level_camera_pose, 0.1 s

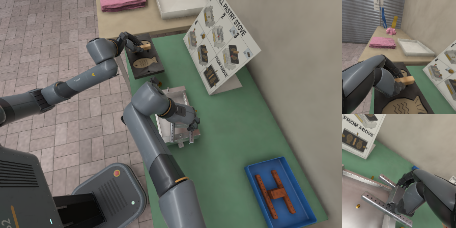R 50 580 232, 0 100 -1, 100 0 -3, 50, tips 16 15 124, 27 81 125, 6 81 125, -15 74 121. L -134 550 578, 67 70 23, 32 0 -95, 11, tips 17 -34 123, 25 -61 125, 6 -61 124, -13 -54 121. Base. Camera 723, 1 91 41, 100 -1 0
R512645308500600499600500497050t500500500i500500500m500500500r500500500 L467637395567570523532500405011t500500500i500500500m500500500r500500500 B500500500

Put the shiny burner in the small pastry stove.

R508646318500600499599500511035t504532492i499481497m500486497 L466636394568570523532500405000t509456474i497532482m500520489r500499500
